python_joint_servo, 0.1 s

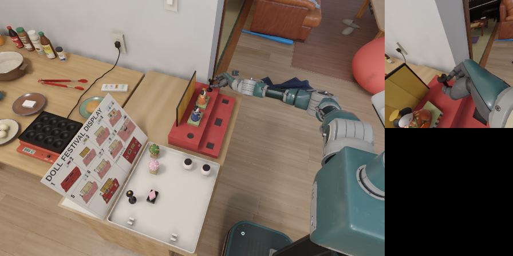R joints -10 60 2 75 14 -17 119, 532 -624 116, 79 18 -58, 25 -97 4, 7, tips 16 31 124, 16 61 125, 7 45 63, -10 43 56, -22 42 51. Torso joints 718. Base. Camera 379 319 1004, 15 -57 -81, -95 -31 5
arm.servo_j([-0.177, 1.054, 0.039, 1.305, 0.243, -0.297, 2.082])
arm.gripper.move(0.007)
arm.move_thumb(0.016, 0.031, 0.124)
arm.move_index(0.016, 0.061, 0.125)
arm.move_middle(0.007, 0.045, 0.063)
arm.move_ring(-0.010, 0.043, 0.056)
arm.move_little(-0.022, 0.042, 0.051)
torso.move(0.718)
base.move(0.000, 0.000, 0.000)

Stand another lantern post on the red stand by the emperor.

arm.servo_j([-0.349, 1.071, 0.177, 1.421, 0.250, -0.320, 2.109])
arm.gripper.move(0.021)
arm.move_thumb(0.015, 0.022, 0.124)
arm.move_index(0.015, 0.072, 0.125)
arm.move_middle(0.007, 0.044, 0.071)
arm.move_ring(-0.010, 0.041, 0.060)
arm.move_little(-0.021, 0.039, 0.055)
